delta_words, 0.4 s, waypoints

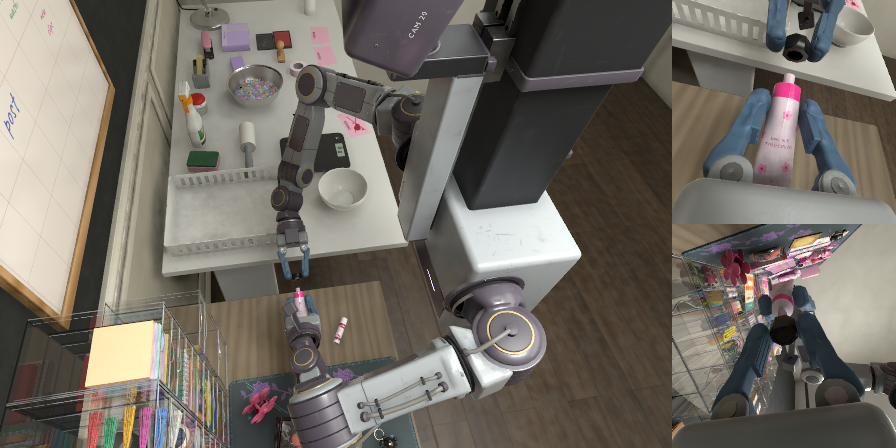R -67 901 503, 16 36 -92, 99 -1 17, 22. L -57 922 435, -16 35 92, 99 0 17, 23. Base. Camera 1049, 2 81 58, 100 -3 0

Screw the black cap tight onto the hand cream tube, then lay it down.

R right 1 down 7 near 17 close 6 L right 0 close 2
